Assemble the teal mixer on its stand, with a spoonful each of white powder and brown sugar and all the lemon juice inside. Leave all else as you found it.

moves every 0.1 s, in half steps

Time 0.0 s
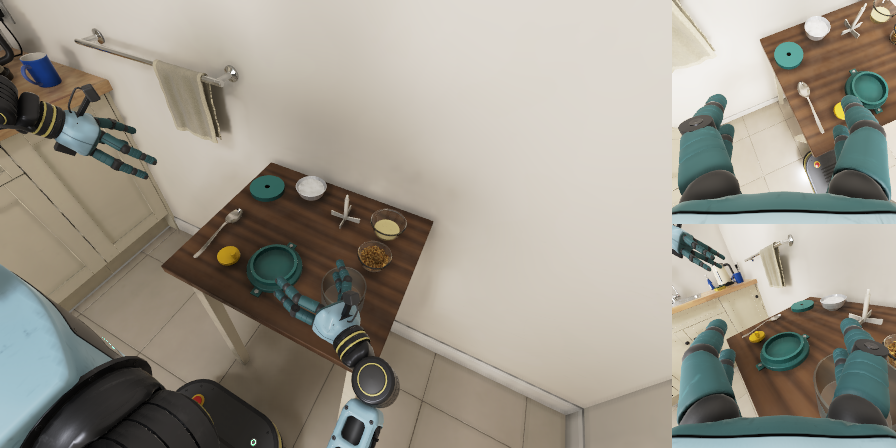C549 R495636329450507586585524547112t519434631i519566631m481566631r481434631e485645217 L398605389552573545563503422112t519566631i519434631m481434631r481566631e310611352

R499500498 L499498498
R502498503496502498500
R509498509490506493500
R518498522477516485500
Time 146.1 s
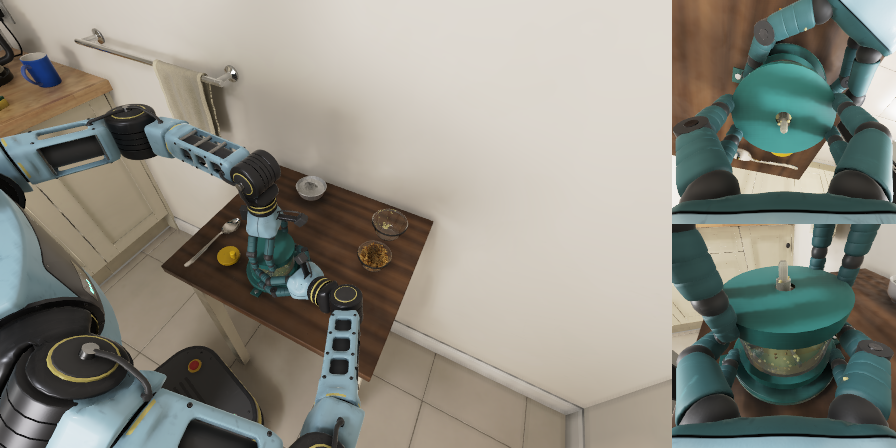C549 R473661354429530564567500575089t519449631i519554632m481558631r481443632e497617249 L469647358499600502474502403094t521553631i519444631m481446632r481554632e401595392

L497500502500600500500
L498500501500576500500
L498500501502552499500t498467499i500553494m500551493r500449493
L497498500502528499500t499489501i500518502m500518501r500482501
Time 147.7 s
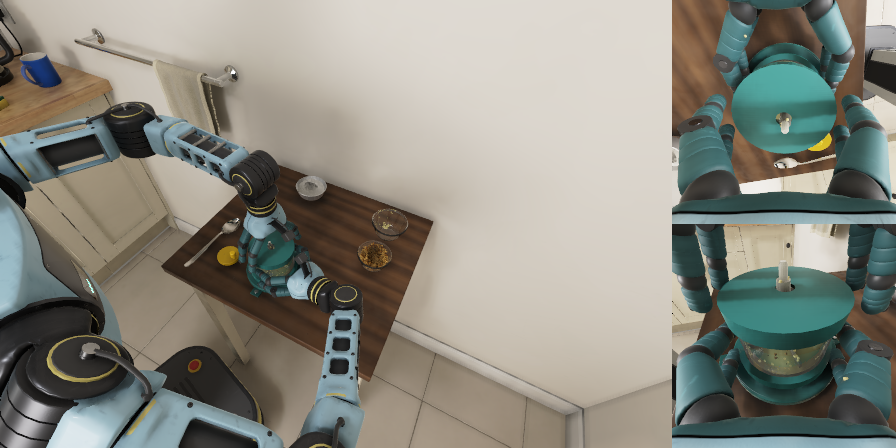C549 R473661354429530563566500575089t519449631i519554632m481558631r481443632e497617249 L469648358500600502431502428112t519566631i519433631m481434631r481566631e401594392

L497498500499432498500
L497498500500410497500
L496500498502394499500
L496500498500384500500
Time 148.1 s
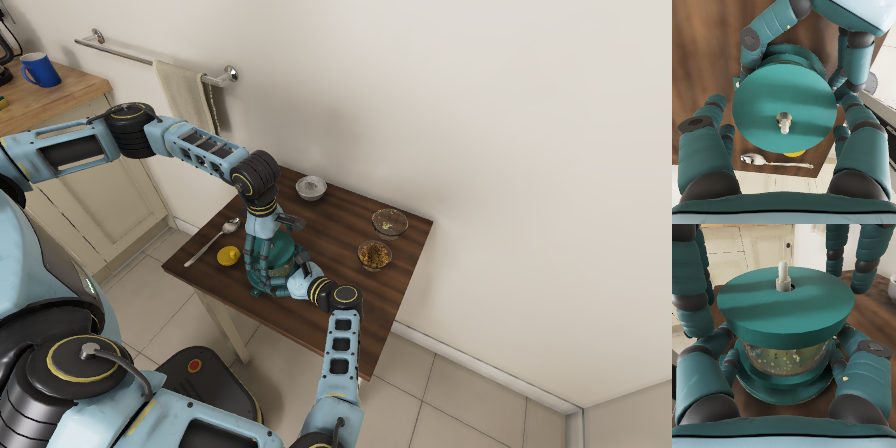C549 R473661354429530563566500575089t519449631i519554632m481558631r481443632e497617249 L469648358499600502474502403112t519566631i519433631m481434631r481566631e401594392

L496500498500380500500
L499500498500380500500t500499500
L499500498500380500500
L499498498500380500500
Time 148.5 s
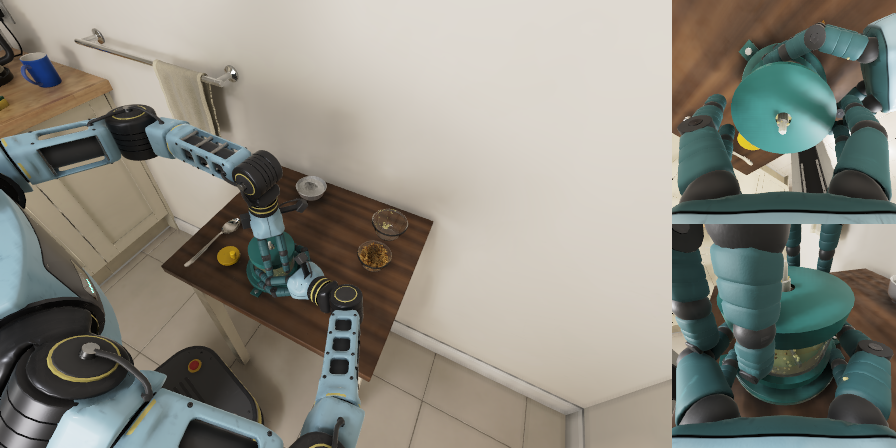C549 R473661354429529563566500575089t519449631i519554632m481558631r481443632e497617249 L470648358498600501545502411112t519566631i519433631m481434631r481566631e402595391

L497498500500380500500
L500500500500378500500
L500500500500378500500e500514497
L498498501500380500500t500501500
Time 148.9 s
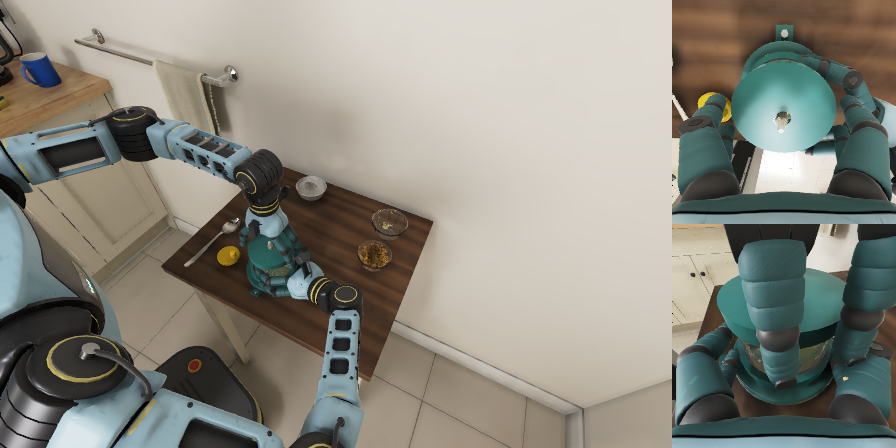C549 R473661354428529563566500575089t519449631i519554632m481558631r481443632e497617250 L470647358498600499593502464112t518565631i519433631m481434631r481566631e402596391

L498500501501382502500
L498500501501392502500
L498498501500406500500
L500500503500428500500
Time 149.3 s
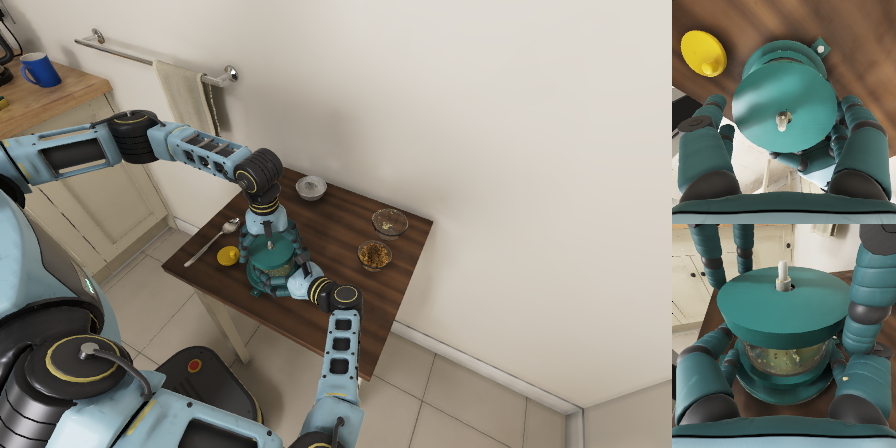C549 R473661354428529563566500575089t519449631i519554632m481558631r481443632e497617250 L470647358498600498595502530112t519566631i519433631m481434631r481564631e401598391

L498500501500452500500t500494501i500507501m500506500r500495500
L497500500500474500500t500487500i500513500m500512500r500488500
Lr500488500
Lt500489500i500511500m500511500r500489500
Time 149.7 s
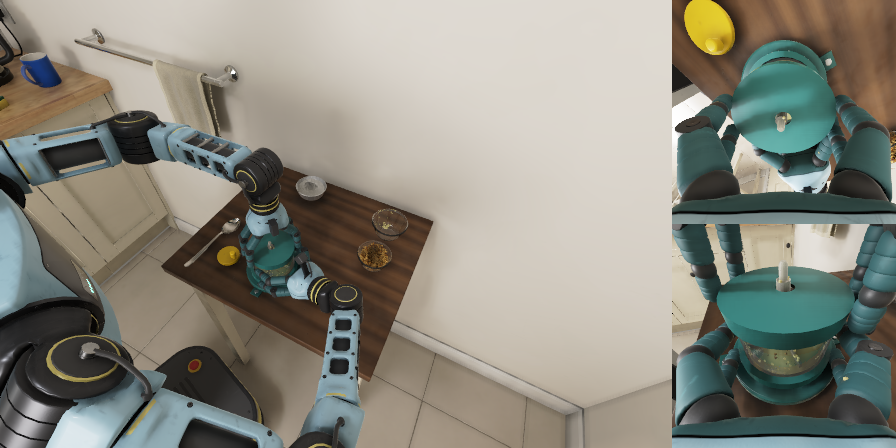C549 R473661354429530563566500575089t519449631i519554632m481558631r481443632e497617249 L470648358499600498587502550099t519557631i519442631m481442631r481557631e401598391

Lt500500501i500501500m500501500r500497500
Lt500483502i500525503m500525503r500477502
Lt500466500i500550497m500550497r500452496
Lt500453495i500568485m500567485r500435485
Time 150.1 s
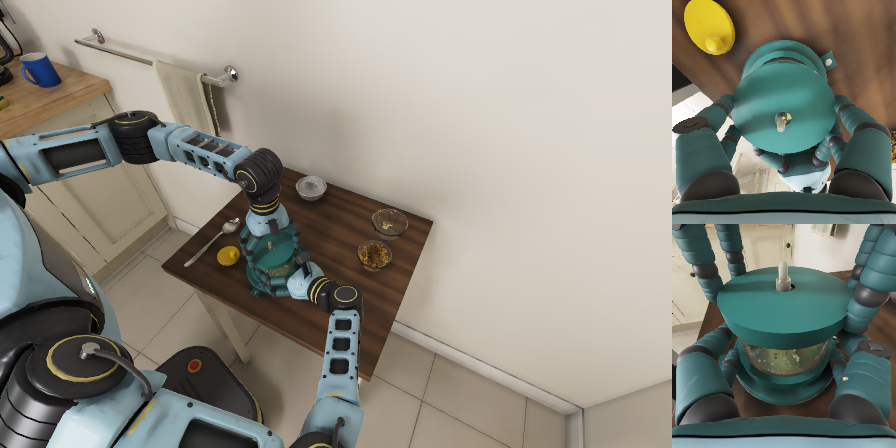C549 R473661354429530563566500575089t519449631i519554632m481558631r481443632e497617249 L470648358499600498586502550096t519555631i519444631m481444631r481554631e401598391

L496498501500502500500t500454494r500436484
L496498501500512500500i500568484m500566484
L496498501500526500500i500567484
Rm499435486r499562487 L496498501500550500500
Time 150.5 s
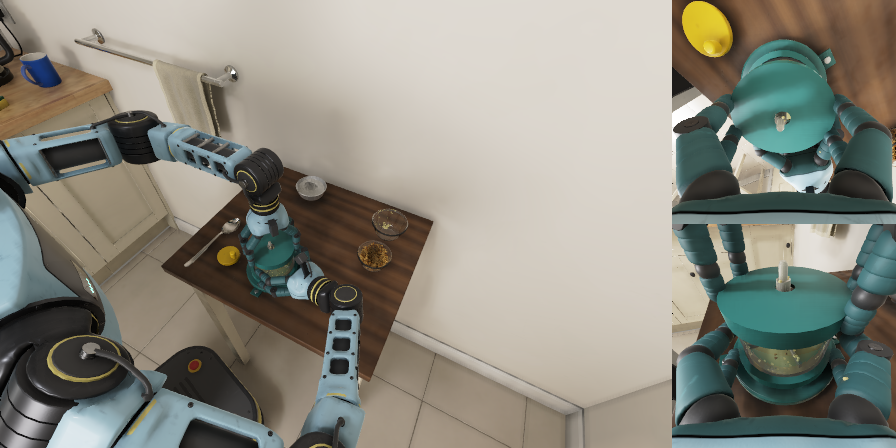C549 R473661354429530564567500575089t519449631i519554632m481558631r481443632e497617249 L470648358499600497589502545094t520554631i519444631m481445632r481553632e401598391

L494498499500574500500
L494498499502598499500
L493500500502612499500
L494500502502620499500
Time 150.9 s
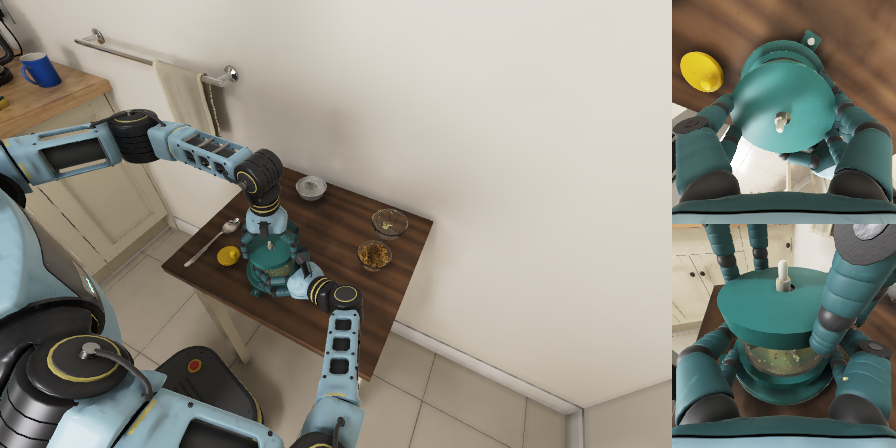C549 R473661354429530564567500575089t519449631i519554632m481558631r481443631e497617249 L470648358498600498600502494094t520554631i519444631m481445632r481553632e401597391

L494500502500622500500
L494500502500624500500
L494500502502624499500
L495500503502624499500
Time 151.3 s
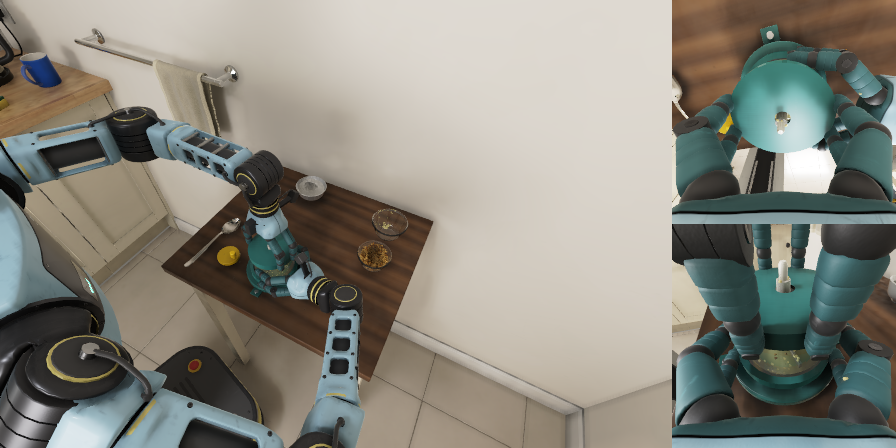C549 R473661355429530564567500575089t519449631i519554632m481558631r481443631e497617249 L469648358497600500570502428094t520554631i519444631m481445632r481553632e402596391

L497500502502622499500
L497500502500618500500
L497500502500614500500
L498500504499600498500
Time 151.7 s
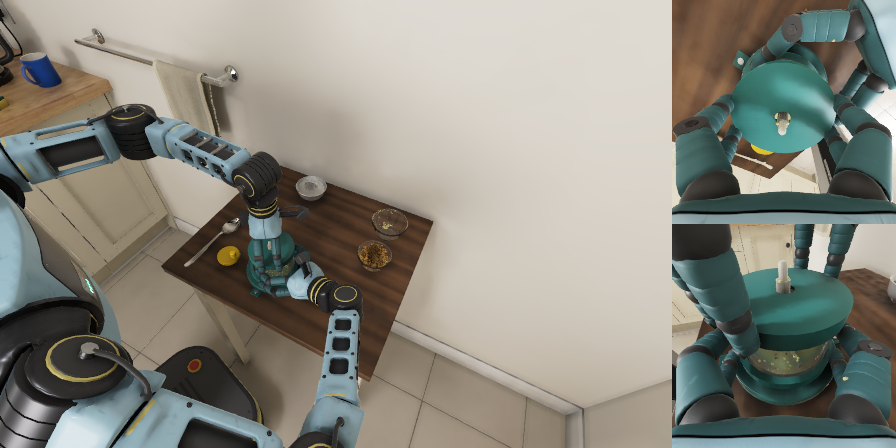C549 R473661355429530564567500575089t519449631i519554632m481558631r481443631e497617249 L469648358498600502505502400094t520554631i519444631m481445632r481552632e402595391

L500500503499586498500
L498500501499572498500
Ri499430481m499436487r499562488 L498500501502564499500
L498502501499558498500
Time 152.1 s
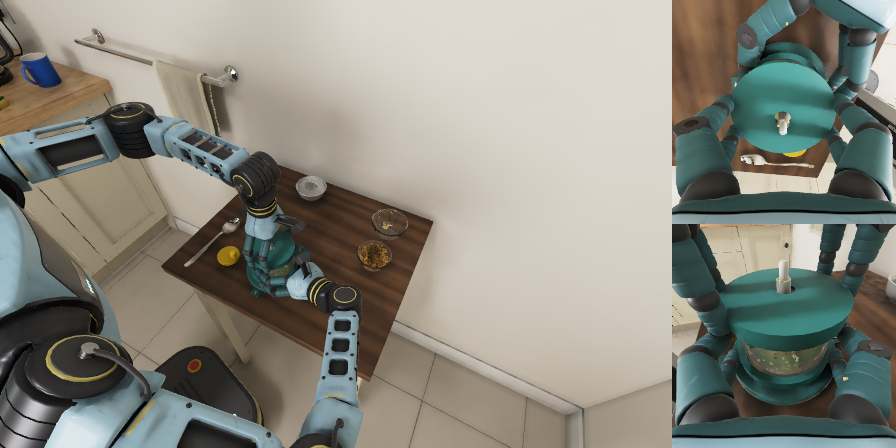C549 R473661354430530565568500574089t519449631i519554632m481558631r481443631e497617249 L469648358499600502461502408094t520554631i519444631m481445632r481553632e401594392

L498502501499556498500
L498502501499554498500
L499502498500550500500
L499502498500544500500
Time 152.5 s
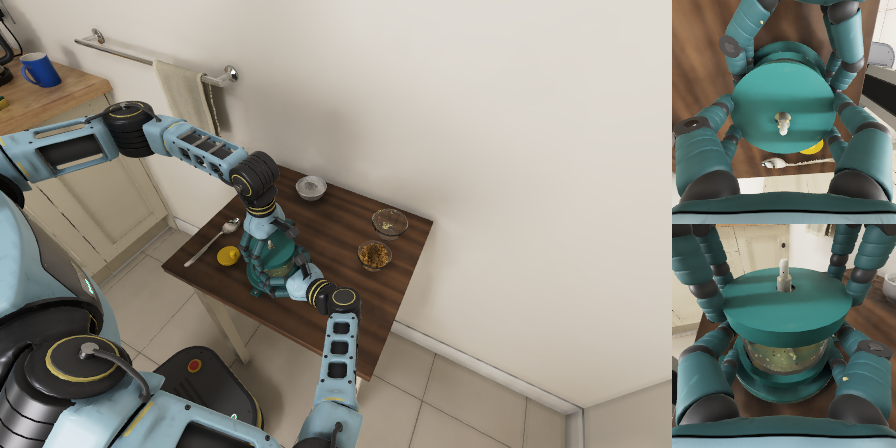C549 R474661354431530566569500572087t519449632i519553632m481556631r481444631e497616248 L469648359500600503439502421094t521554631i519444631m481444632r481553632e401594392

Rt499542493i500436483m500433484r500567485 L500502497499536498500t498456495i501568484m501566485r501437484
Li501568484m501566485r501437484
Li501568484m501566485r501436484
Li501568484m501566485r501436484
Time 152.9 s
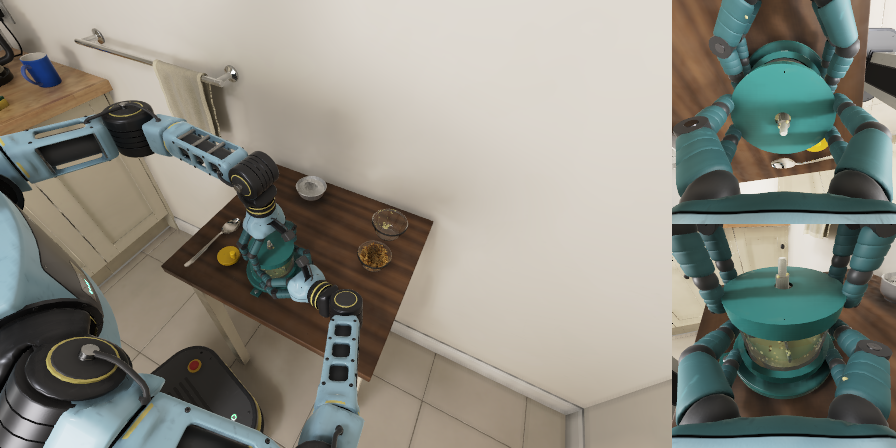C549 R474661353431529567570500572085t519450632i519551632m481555632r481445632e497617248 L469648359500600502432502427094t521554631i519444631m481444632r481553632e400594393

Li501568484m502566485r502436484
Li502568484m502566485r502436484
Rt500532497i500452493m500448494r500552494 Lt498466499i501554494m501552494r501450493
Rt500511501i500483501m500482502r500518502 Lt499488501i501519502m501518502r501482501
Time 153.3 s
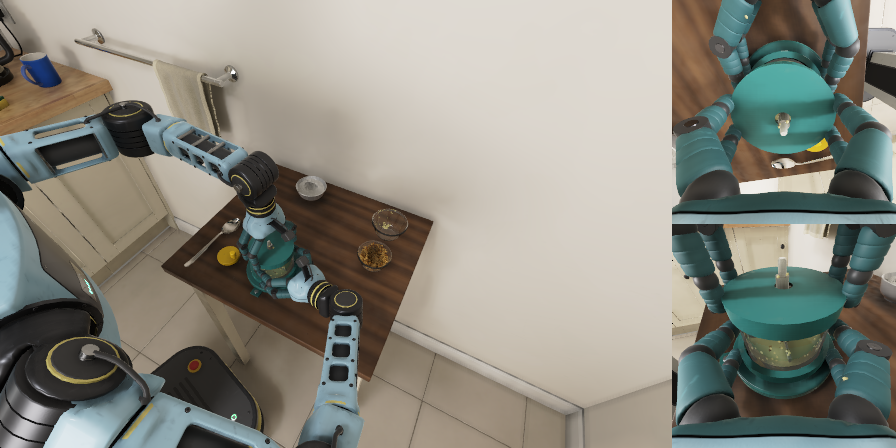C549 R474661353431529567570500572085t519450632i519551632m481555632r481445632e497617248 L469648359500600502431502427094t521554631i519444631m481444631r481553632e400594393

Rt500499500i500501500m500501500r500499500 Lt500501500i500499500m500499500r500501500
Rt500497500i500503500m500503500r500497500 Lt500503500i500497500m500497500r500503500
Rt500495500i500504500m500505500r500496500 L500500497t500504500i500495500m500495500r500504500
R492500506t500486500i500512500m500508500r500492500 Lt499512500i500491500m500492500r500510500
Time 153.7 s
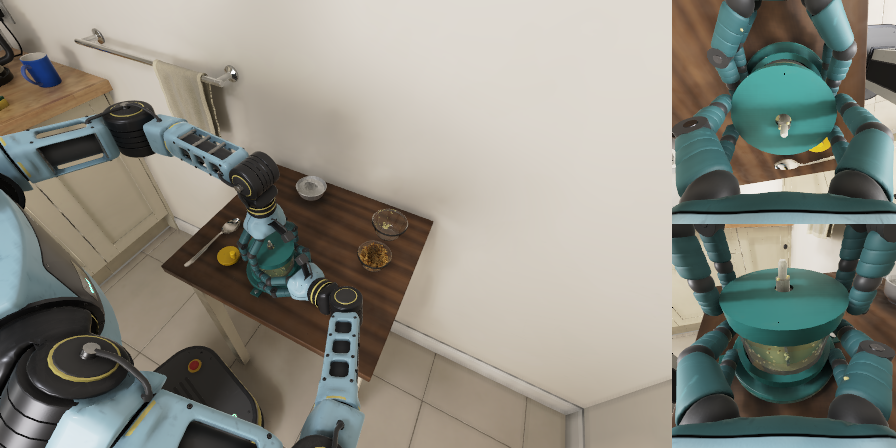C549 R474661355429529565568500574094t519446631i519556631m481560631r481440631e497617249 L469649359500600502428502430101t521558630i519440631m481441631r481558631e401594392

Rt500484499i500513500m500508500r500492500 Li500493500m500492500r500511500
Rt500491499i500510500m500505500 Lt498506500i500496500m500495500r500507500
Ri500503500r500498500 Lr500502500
Rt500502500i500499500r500501500
